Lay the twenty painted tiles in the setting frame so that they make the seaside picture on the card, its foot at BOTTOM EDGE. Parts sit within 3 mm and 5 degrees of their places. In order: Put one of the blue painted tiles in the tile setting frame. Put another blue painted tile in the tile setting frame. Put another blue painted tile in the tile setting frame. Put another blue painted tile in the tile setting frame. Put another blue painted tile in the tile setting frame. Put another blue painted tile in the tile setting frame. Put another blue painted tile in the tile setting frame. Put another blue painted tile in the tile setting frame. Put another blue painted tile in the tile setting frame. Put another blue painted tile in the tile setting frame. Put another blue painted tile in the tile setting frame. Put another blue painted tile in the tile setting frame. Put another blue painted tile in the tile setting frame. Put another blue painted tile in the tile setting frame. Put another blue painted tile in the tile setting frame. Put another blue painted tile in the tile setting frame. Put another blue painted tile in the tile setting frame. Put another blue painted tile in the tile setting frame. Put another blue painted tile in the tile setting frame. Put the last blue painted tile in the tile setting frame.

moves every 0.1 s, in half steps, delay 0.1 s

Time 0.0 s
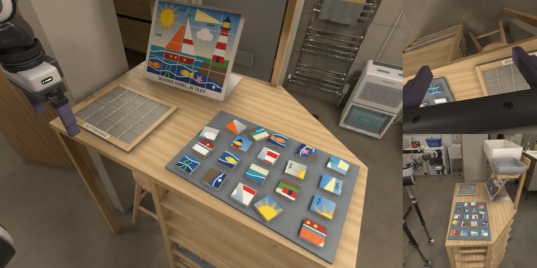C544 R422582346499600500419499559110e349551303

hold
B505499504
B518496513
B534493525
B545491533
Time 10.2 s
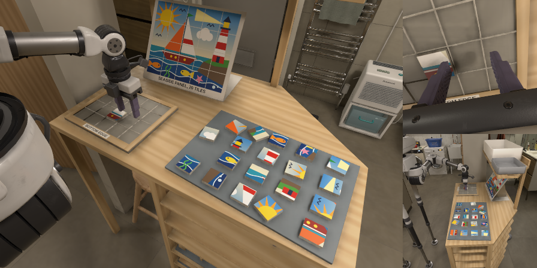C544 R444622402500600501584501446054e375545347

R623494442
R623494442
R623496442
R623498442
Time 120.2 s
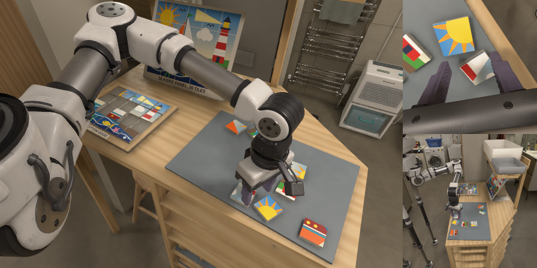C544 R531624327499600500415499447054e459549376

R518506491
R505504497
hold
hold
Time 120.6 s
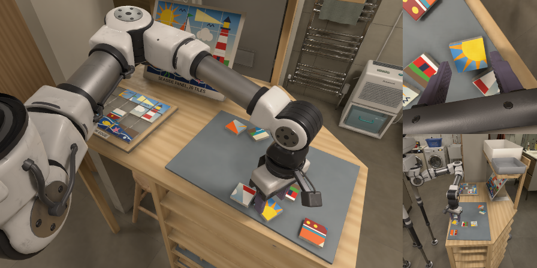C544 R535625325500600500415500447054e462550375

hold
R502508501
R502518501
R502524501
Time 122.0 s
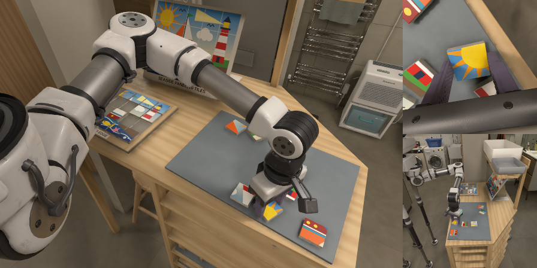C544 R535630325500600500415500447047e463552375

R500500500500500500495
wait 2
R500486500
R497474501
R485472514
R469482532500496500500
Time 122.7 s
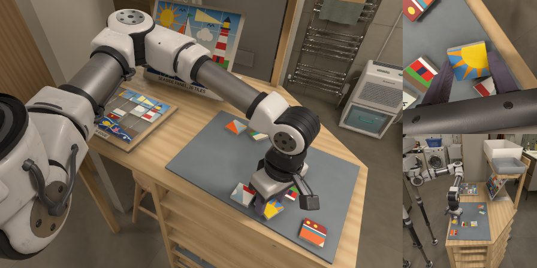C544 R534626326500600500415500448047e461550375

R444488560500492500500
R423490581500492500500
R410492594500490500500e365492504
R407494597499490502500e363498495
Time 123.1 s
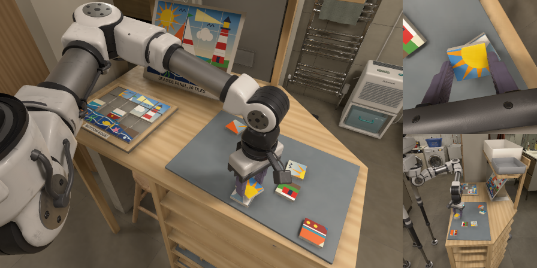C544 R520624341500600500418500443047e439548377

R407496599501490503500
R406496601502490501500
R406494601502490501500
R404496600500488500500
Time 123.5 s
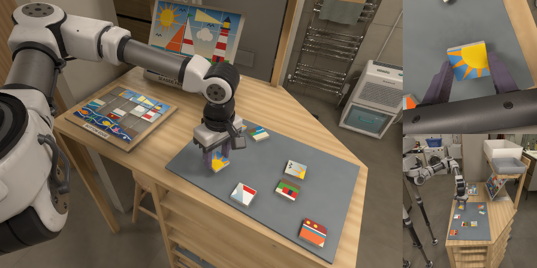C544 R501623360500600500422500437047e414547373

R407496599500488500500
R407498599500490500500
R406498601502490501500
R404500600502490501500
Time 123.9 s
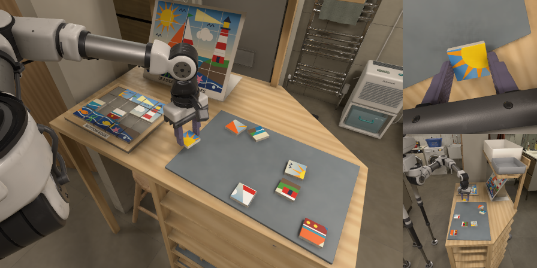C544 R482623380500600500427500432047e395547364

R406500601502488501500
R407500599499490502500
R407502599501490503500
R406502601502490501500
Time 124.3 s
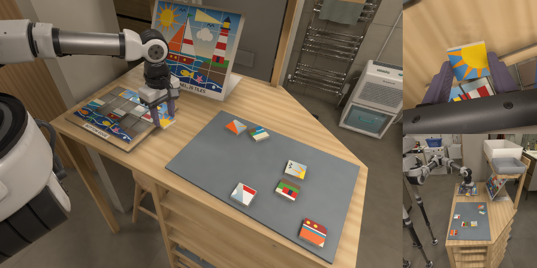C544 R463623400500600499432499427047e386548358

R404502600502488501500
R404502600500488500500
R407504599502490501500
R406504601502490501500
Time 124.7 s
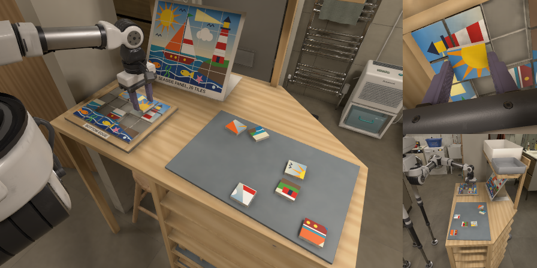C544 R443623420500600499438500422047e382550356

R406504601502490501500
R407504599501490503500
R416506589501490503500
R428508576502492501500
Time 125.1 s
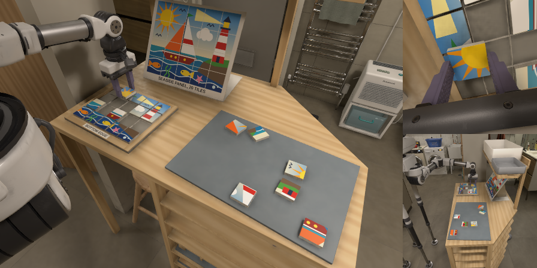C544 R425624439500600499444499417047e386554359

R452510554502494501500
R472510535
R491506516
R498502506
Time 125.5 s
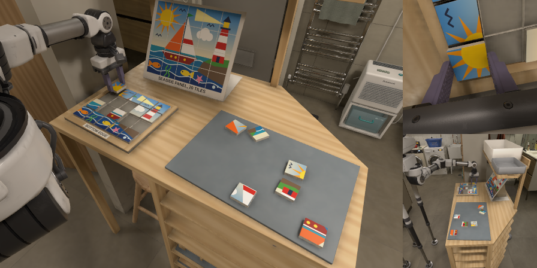C544 R417626447500600500446500416047e390556362

hold
hold
R501506498
R501514498
R501518498
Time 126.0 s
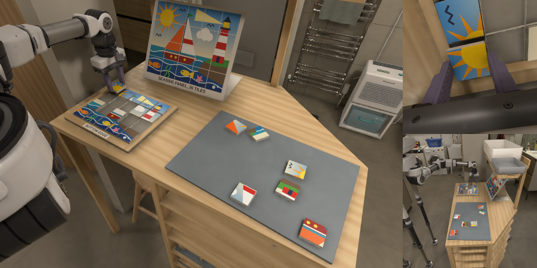C544 R417627446500600500446500416047e389557362

R502516501
R500512500
R500508500500500500510
R500504500500500500507
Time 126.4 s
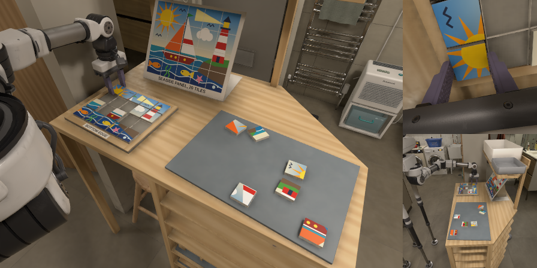C544 R417630446500600500446500416047e390558362

hold
hold
hold
hold
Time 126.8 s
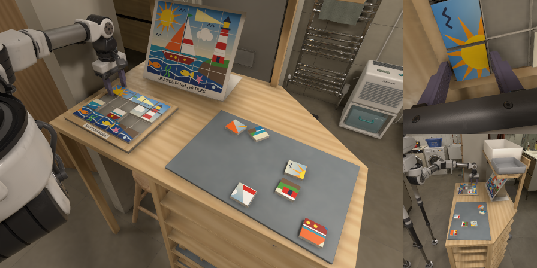C544 R418630446500600500446500416054e390558362

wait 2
R500486500
R503474497
R516470490
R538474480500502500500
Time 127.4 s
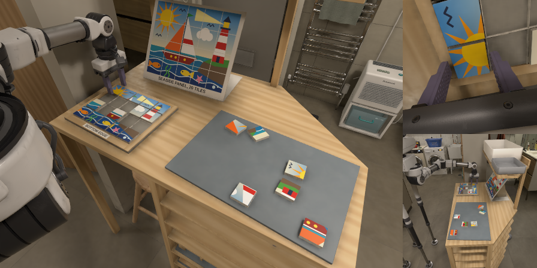C544 R418627446499600500446500416054e389556361

R569478467500504500500
R593480456500506500500
R608486448498508499500
R611488445498508499500
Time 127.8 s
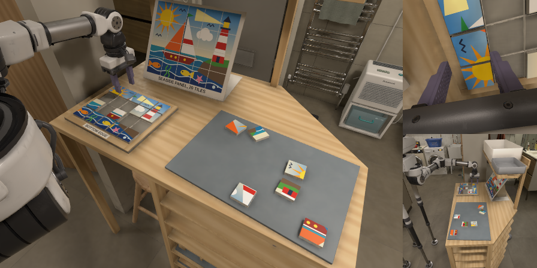C544 R432623439499600501443500418054e390552361

R614494443499508497500
R614496443501508498500
R614496443500508500500e531502520
R614496443498508499500e542498526
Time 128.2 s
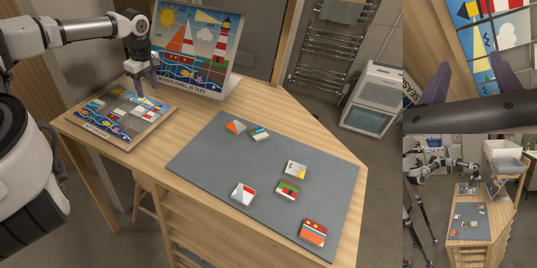C544 R455621428500600501439500421054e394550364

R614500443498508499500e548500527
R613500445500508500500
R613502445500508500500
R611500445500508500500
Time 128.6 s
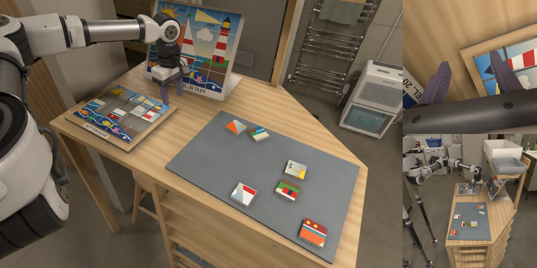C544 R478621417499600500435500424054e405550370

R611502445498508499500
R613504445499508497500
R613506445501508498500
R611506445500508500500
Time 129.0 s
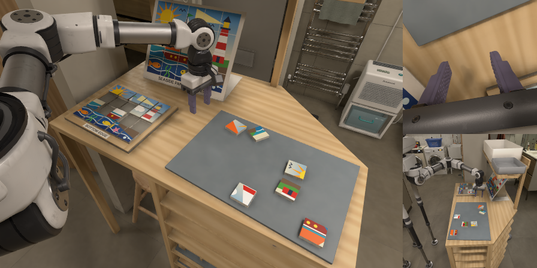C544 R501622406500600500431500428054e420550375

R601506450500508500500
R586508458500506500500
R559510470500504500500
R538512480
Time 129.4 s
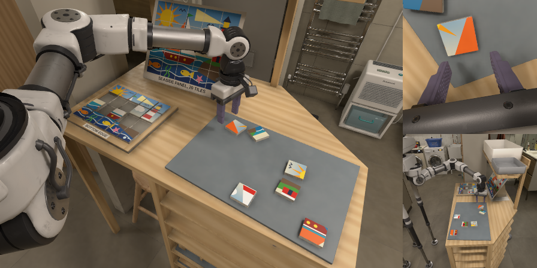C544 R520623397499600500427500431054e435551377

R517510493
R505504497
hold
hold
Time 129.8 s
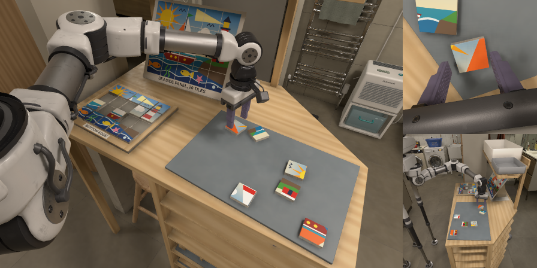C544 R523625395499600500427499432054e437552378

hold
R500510500500502500500
R498518499
R498526499
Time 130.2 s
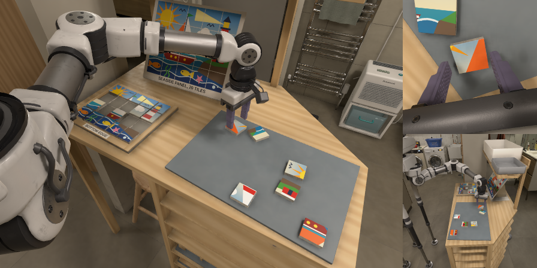C544 R523626395499600500426499432054e437553378

R500524500
R500516500
R500508500
hold
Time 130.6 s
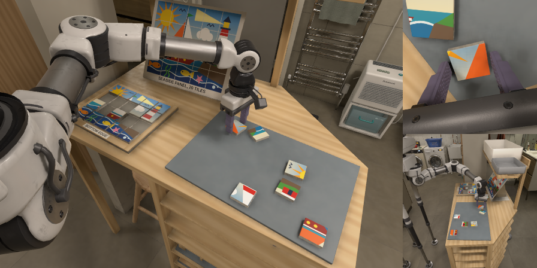C544 R523630395499600500426500432054e437555378

hold
R500500500500500500490
hold
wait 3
R500500500500500500495
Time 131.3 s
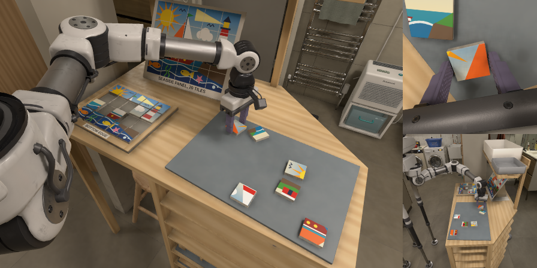C544 R523630395499600500426500432048e437555378

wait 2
R500486500
R497474501
R483472507501490498500
R460478515500478500500
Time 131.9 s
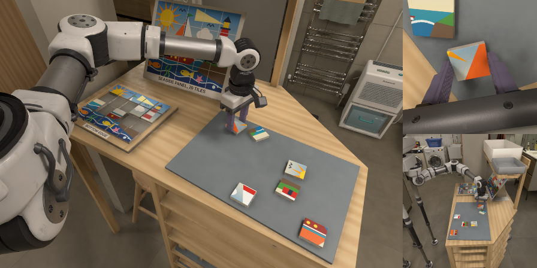C544 R523627395499600500426500432047e435553378

R427484526500462500500
R400488532500450500500
R383492539500440500500
R378492542498438499500
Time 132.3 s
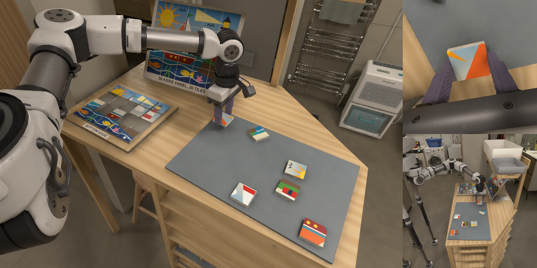C544 R507624400500600501448500414047e419550375

R378494542498436499500
R378496542499436502500
R379498540499436502500
R378498542499438502500
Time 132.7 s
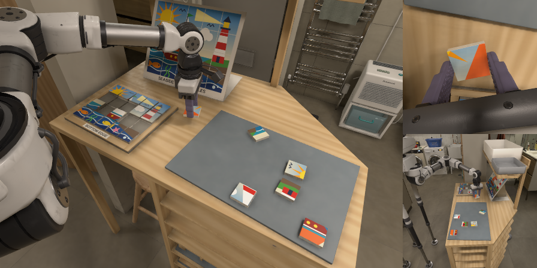C544 R483623408500600500490500400047e402547368

R378500542500438500500
R378500542500436500500
R378502542500436500500
R378504542501436503500e451502464
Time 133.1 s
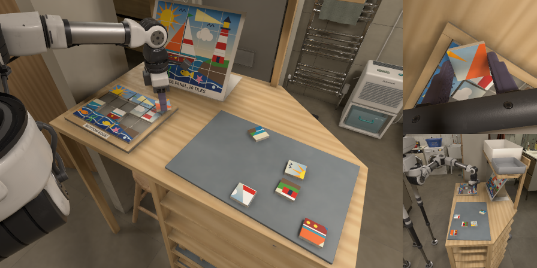C544 R458623417500600500534500406047e389546360

R378506542501438503500e454508465
R381506540500438500500e461508469
R390506537500444500500
R406508532500452500500
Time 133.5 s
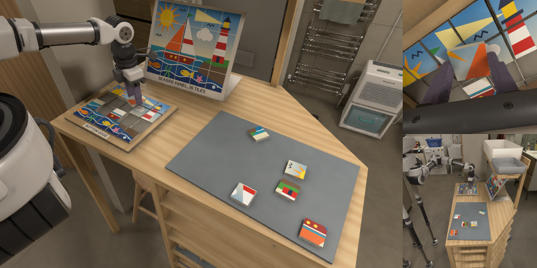C544 R434624425500600500571500429047e381547353

R434512524502466501500
R458512514502480501500
R484508505499492502500
R495502503
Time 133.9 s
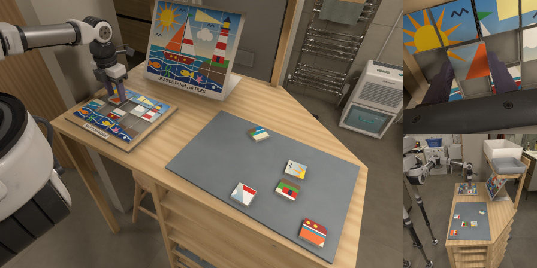C544 R422626429500600500584500446047e379549352

R502500501500500500500
R500500500
hold
R500504500
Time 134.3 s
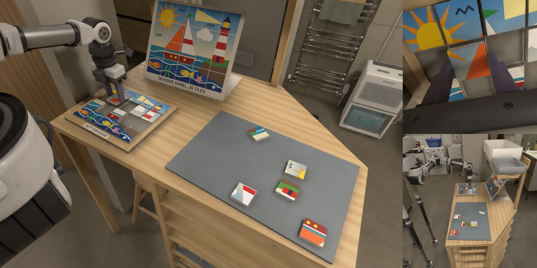C544 R421626429500600500584500446047e379549352

R500510500
R500516500
R500518500
R500514500
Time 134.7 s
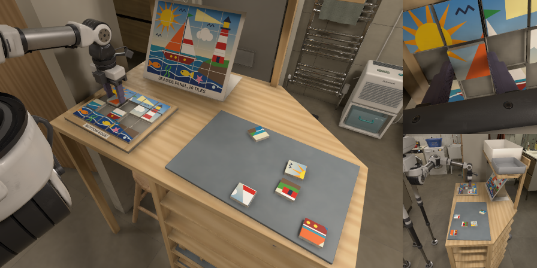C544 R421628429500600500584500446047e379550352

R500510500
R500504500500500500510
R500502500500500500507
hold
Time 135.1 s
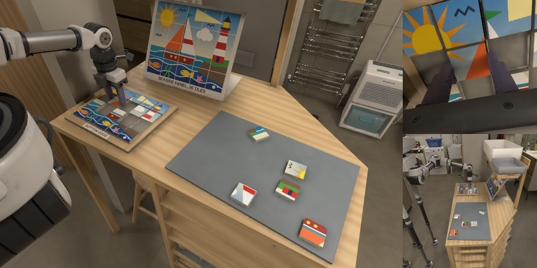C544 R421630429500600500584500446047e379551352

hold
hold
hold
R500500500
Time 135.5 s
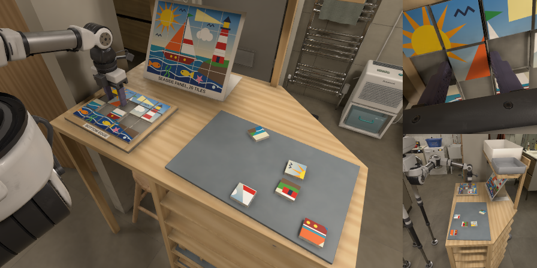C544 R421630429500600500584500446054e379551352

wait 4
R500488500
R503476497
R517470486
R537474474
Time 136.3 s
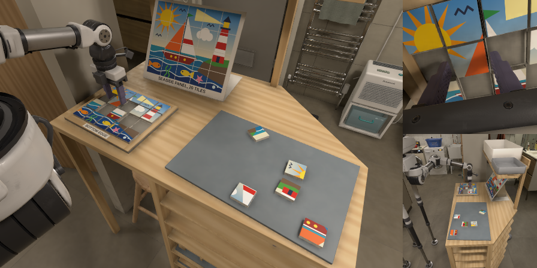C544 R422626428500600500584500446054e379549352

R567478452
R592480434
R608486422
R613490420498502499500
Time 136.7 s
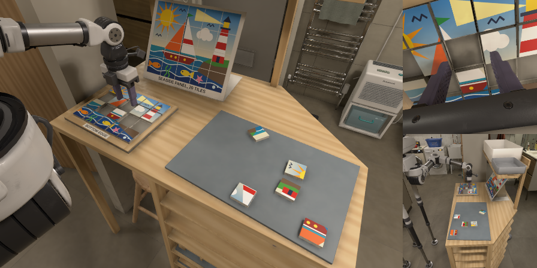C544 R439622416500600501584501446054e380543352

R613494418
R613494418
R613494418
R613496418500502500500
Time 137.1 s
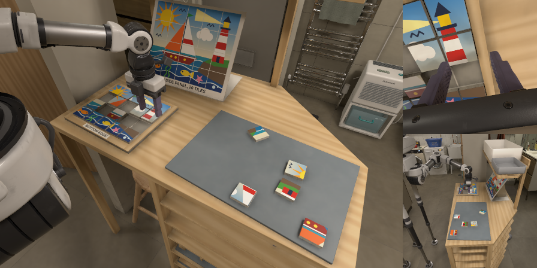C544 R462621400500600500584500445054e387540357

R611498419
R611500419
R613500418498502499500e574506546
R613500418e584506545
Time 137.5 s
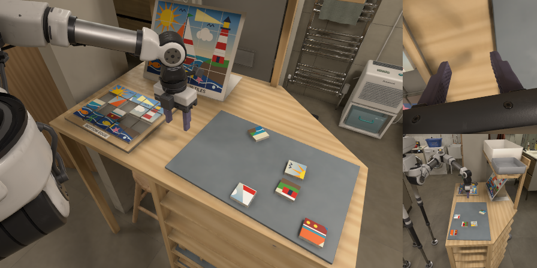C544 R484621384499600500583501444054e400538365

R613500420
R611500419
R613502420
R613504420500502500500
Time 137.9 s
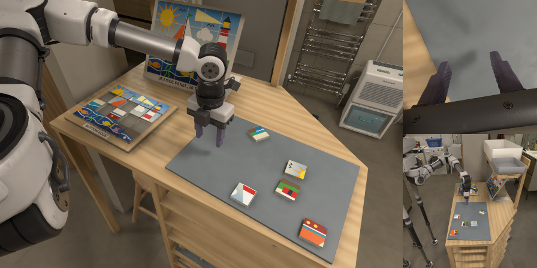C544 R507621368499600500583501444054e421538373

R613504420
R613504418
R613504420499502497500
R610506421
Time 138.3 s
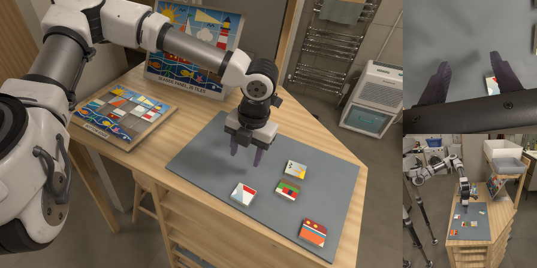C544 R530622352499600500582501443054e447540375

R600506428
R584508438500502500500
R560510456
R537510474
